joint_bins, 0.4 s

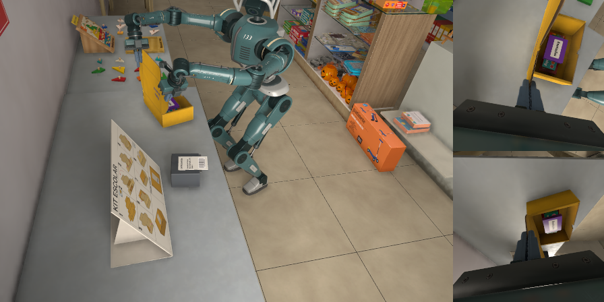R joints 97 29 -84 58 -69 82 -56, 616 -141 190, 10 46 -88, -99 10 -6, 2. L joints 97 34 -84 56 113 -84 -63, 617 198 189, 10 -47 -88, -99 -8 -7, 2. Torso joints 288. Base. Camera 1089 1357 972, -43 -62 -65, -85 52 7

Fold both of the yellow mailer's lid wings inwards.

134 152 117 186 109 94 215 0 136 157 114 191 113 168 212 1 127 128 128 128
